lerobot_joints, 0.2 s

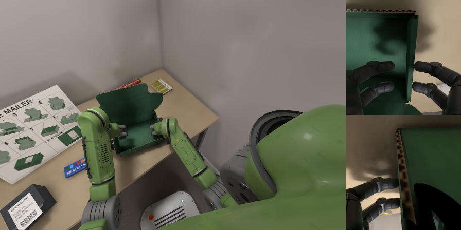R joints -11 -34 51 88 153 83 78, 516 -124 18, 58 7 -81, -1 100 7, 8, tips 18 -13 125, 18 11 126, -18 11 126, -18 -12 126. L joints -13 -6 40 92 120 145 42, 511 106 87, 25 -3 -97, 5 100 -2, 28, tips 19 23 131, 18 -21 130, -18 -23 129, -18 22 129. Torso joints 681. Base. Camera 99 -30 719, 54 -24 -81, -41 -91 0
{"right_j1.pos": -11.0, "right_j2.pos": -33.6, "right_j3.pos": 51.0, "right_j4.pos": 87.9, "right_j5.pos": 153.4, "right_j6.pos": 82.6, "right_j7.pos": 78.3, "right_grip.pos": 7, "right_thumb_x.pos": 18.4, "right_thumb_y.pos": -12.7, "right_thumb_z.pos": 125.3, "right_index_x.pos": 18.4, "right_index_y.pos": 11.5, "right_index_z.pos": 125.6, "right_middle_x.pos": -18.4, "right_middle_y.pos": 11.3, "right_middle_z.pos": 125.8, "right_ring_x.pos": -18.4, "right_ring_y.pos": -12.4, "right_ring_z.pos": 126.1, "left_j1.pos": -13.0, "left_j2.pos": -5.7, "left_j3.pos": 39.6, "left_j4.pos": 92.1, "left_j5.pos": 120.5, "left_j6.pos": 144.8, "left_j7.pos": 41.7, "left_grip.pos": 22, "left_thumb_x.pos": 18.7, "left_thumb_y.pos": 23.2, "left_thumb_z.pos": 130.6, "left_index_x.pos": 18.4, "left_index_y.pos": -21.1, "left_index_z.pos": 129.5, "left_middle_x.pos": -18.4, "left_middle_y.pos": -23.0, "left_middle_z.pos": 129.1, "left_ring_x.pos": -18.4, "left_ring_y.pos": 22.4, "left_ring_z.pos": 129.5, "t1.pos": 681.2, "forward.pos": 0.0, "left.pos": 0.0, "turn_left.pos": 0.0}

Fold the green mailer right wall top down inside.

{"right_j1.pos": -8.9, "right_j2.pos": -34.9, "right_j3.pos": 49.5, "right_j4.pos": 89.3, "right_j5.pos": 158.4, "right_j6.pos": 79.3, "right_j7.pos": 76.9, "right_grip.pos": 0, "right_thumb_x.pos": 18.4, "right_thumb_y.pos": -10.8, "right_thumb_z.pos": 124.2, "right_index_x.pos": 18.4, "right_index_y.pos": 5.3, "right_index_z.pos": 122.9, "right_middle_x.pos": -18.4, "right_middle_y.pos": 5.0, "right_middle_z.pos": 121.9, "right_ring_x.pos": -18.4, "right_ring_y.pos": 0.0, "right_ring_z.pos": 117.1, "left_j1.pos": -16.6, "left_j2.pos": 0.5, "left_j3.pos": 42.4, "left_j4.pos": 83.8, "left_j5.pos": 117.9, "left_j6.pos": 153.2, "left_j7.pos": 40.0, "left_grip.pos": 15, "left_thumb_x.pos": 18.8, "left_thumb_y.pos": 15.2, "left_thumb_z.pos": 130.5, "left_index_x.pos": 18.4, "left_index_y.pos": -18.2, "left_index_z.pos": 130.5, "left_middle_x.pos": -18.4, "left_middle_y.pos": -21.0, "left_middle_z.pos": 130.1, "left_ring_x.pos": -18.4, "left_ring_y.pos": 20.4, "left_ring_z.pos": 130.4, "t1.pos": 680.9, "forward.pos": -0.1, "left.pos": -0.2, "turn_left.pos": 0.0}
